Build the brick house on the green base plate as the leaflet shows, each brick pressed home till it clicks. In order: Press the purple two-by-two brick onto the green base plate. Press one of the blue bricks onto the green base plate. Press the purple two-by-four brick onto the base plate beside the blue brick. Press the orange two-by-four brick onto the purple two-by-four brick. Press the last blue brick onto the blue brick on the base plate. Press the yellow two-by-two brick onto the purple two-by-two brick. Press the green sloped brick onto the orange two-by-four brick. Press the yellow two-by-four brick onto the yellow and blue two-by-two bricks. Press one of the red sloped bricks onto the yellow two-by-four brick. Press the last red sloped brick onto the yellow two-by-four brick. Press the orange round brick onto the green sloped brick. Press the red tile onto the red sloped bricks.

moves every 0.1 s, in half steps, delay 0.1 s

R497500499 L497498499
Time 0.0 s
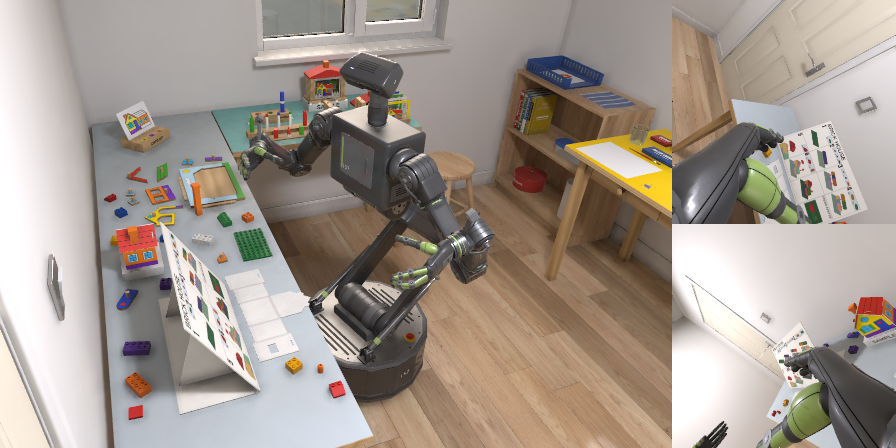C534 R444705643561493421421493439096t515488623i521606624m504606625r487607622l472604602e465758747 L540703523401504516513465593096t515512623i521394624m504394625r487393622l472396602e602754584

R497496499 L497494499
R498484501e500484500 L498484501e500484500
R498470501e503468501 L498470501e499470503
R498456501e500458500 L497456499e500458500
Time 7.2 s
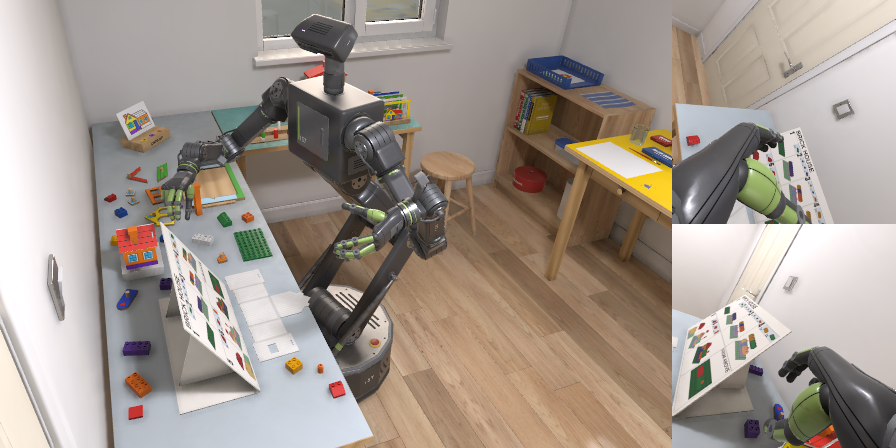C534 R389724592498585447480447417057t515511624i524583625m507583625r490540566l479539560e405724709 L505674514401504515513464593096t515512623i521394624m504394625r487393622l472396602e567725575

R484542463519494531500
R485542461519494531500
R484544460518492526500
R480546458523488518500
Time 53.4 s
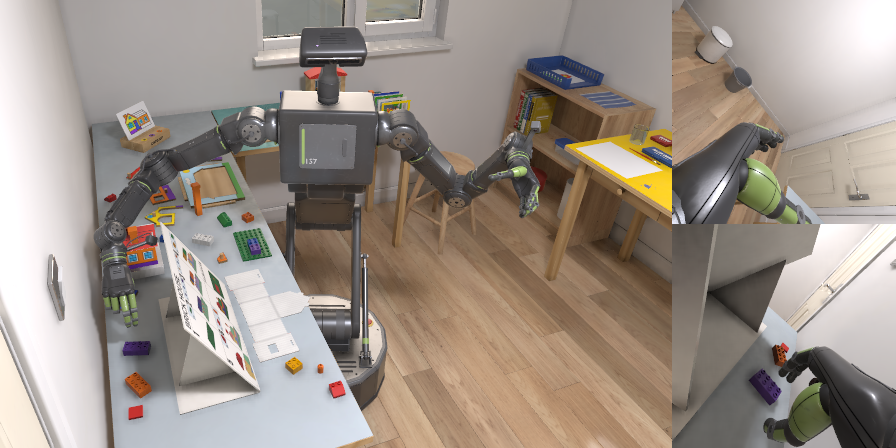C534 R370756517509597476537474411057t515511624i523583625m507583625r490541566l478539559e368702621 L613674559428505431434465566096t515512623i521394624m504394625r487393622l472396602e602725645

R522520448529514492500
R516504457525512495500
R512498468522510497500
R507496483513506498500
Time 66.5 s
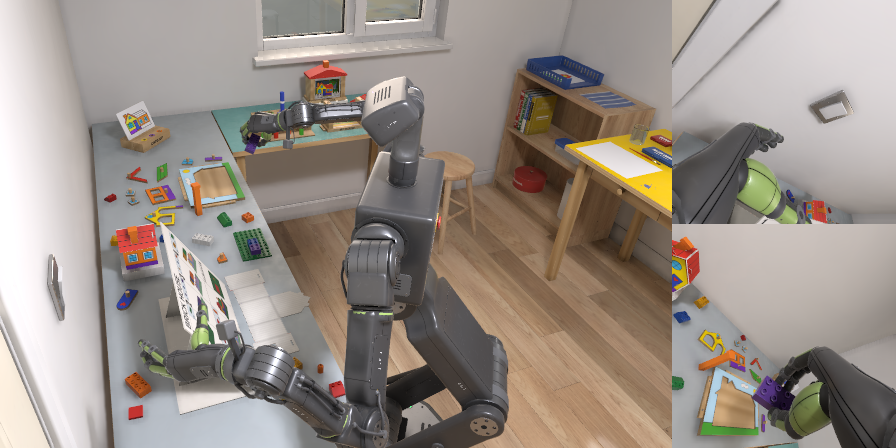C534 R434698669466581547407464495027t515524624i524566625m507565625r490542556l478542551e548663658 L428674430451504587581465547096t515512623i521394624m504394625r487393622l472396602e514725418

R560516558499508498500
R566524559499508498500
R567532554499508498500t502521494i498488496m500492497r500501499e555544488 Le498500501
R565542545498506497500e555560484
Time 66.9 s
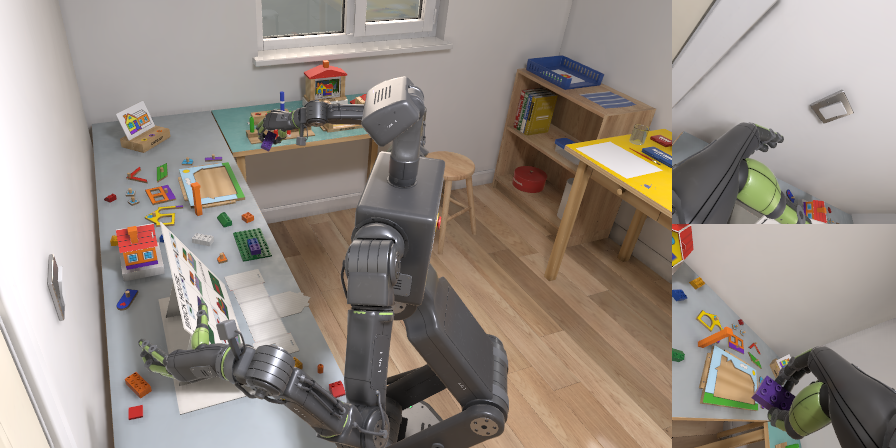C534 R446702681470582548407465501027t515524624i524566625m507565625r490542556l478542551e559669657 L428674430451504587581465547096t515512623i521394624m504394625r487393622l472396602e514725418

R561556531498502497500e547576480
R556570517499498496500e539592473
R539576497499494496500e528602466
R522590472498486497500e518610459
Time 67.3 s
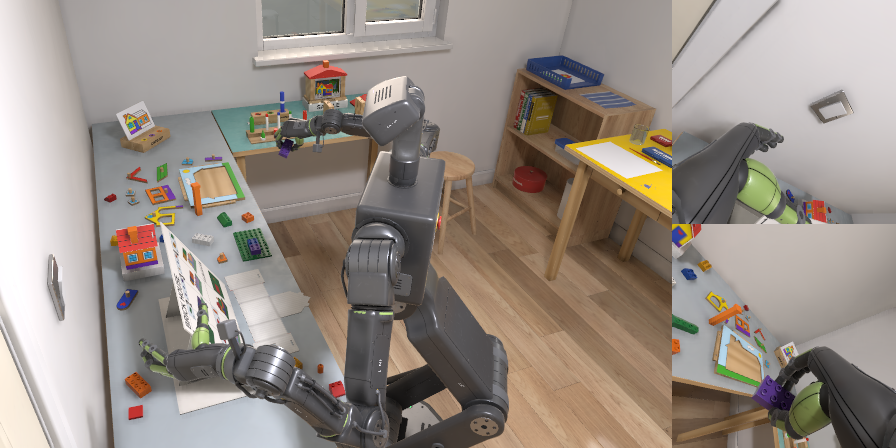C534 R461715688472584548406467503026t515524624i523566625m507565625r490543556l478542551e571690651 L428674430451504587581465547096t515512623i521394624m504394625r487393622l472396602e514726418

R495602440498476497500e500610454
R463600409499466496500e476598458
R438580387499462496500e457580466
R432550389498462497500e448558478
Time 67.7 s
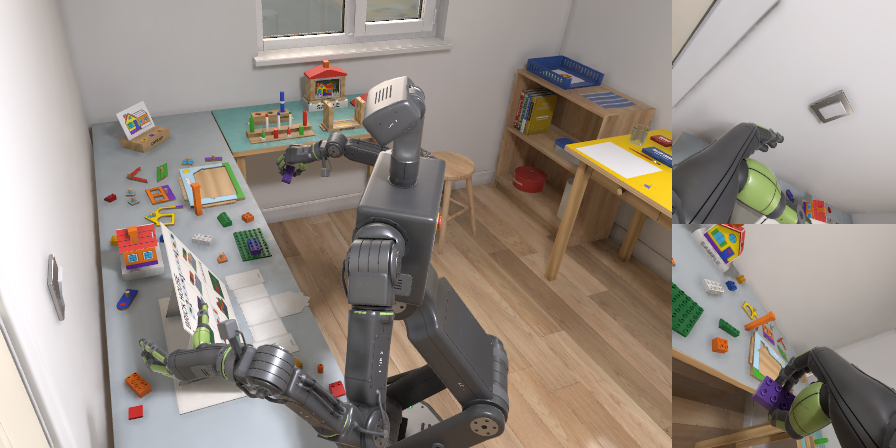C534 R457736673466585540406470484026t515524624i523566625m507565625r490543556l478542551e567711642 L428674430451504587581465547096t515512623i521394624m504394625r487393622l472396602e514725418

R433530393498464497500e443546484
R439516401499468498500e442536487
R444506410499470498500e443528488
R452500424499474498500e449520489
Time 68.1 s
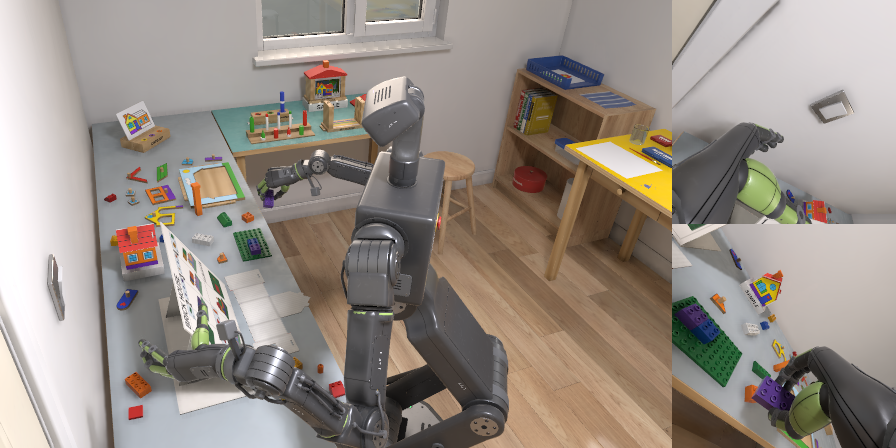C534 R444742652459586531411471464026t515524624i523566625m507565625r490543556l478542551e557718639 L428674430451504587581465547096t515512623i521394624m504394625r487393622l472396602e514726418

R459496434499478498500e453514491
R467494445499482498500e461510493
R476492458500486500500e469508494
R485494471500490500500
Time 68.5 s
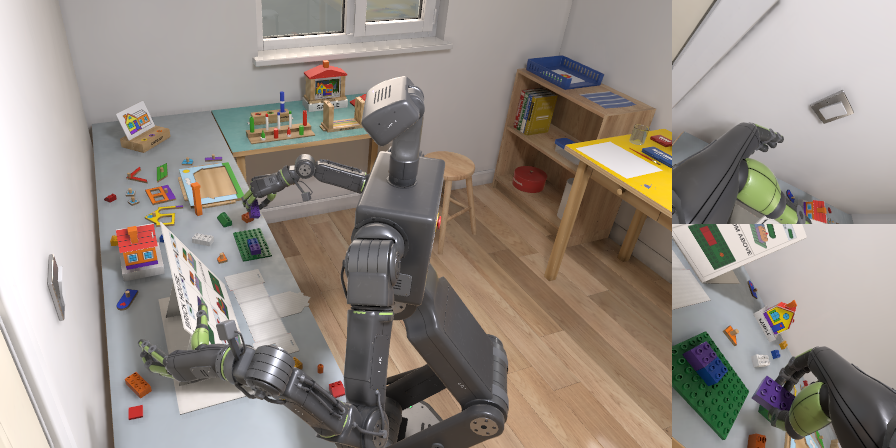C534 R434742637456587524418472449026t515524624i523566625m507565625r490543556l478542551e547722637 L428674430451504587581465547096t515512623i521394624m504394625r487393622l472396602e514725418

R493496483
hold
hold
hold
